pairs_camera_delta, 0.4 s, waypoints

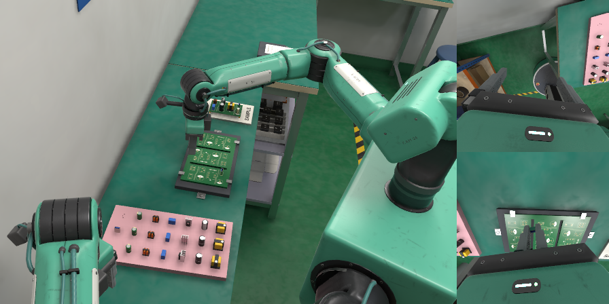R -104 -11 1283, -12 76 64, -7 -65 75, 12. L -235 253 731, -11 75 65, 49 -53 69, 110. Camera 915, 11 -75 -65

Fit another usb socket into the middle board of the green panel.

R: position x=+8 y=+0 z=+29 rotation rx=-1.0 ry=+9.0 rz=+7.4 grip=-12 | L: position x=+0 y=+0 z=+0 rotation rx=+0.0 ry=-0.1 rz=+0.1
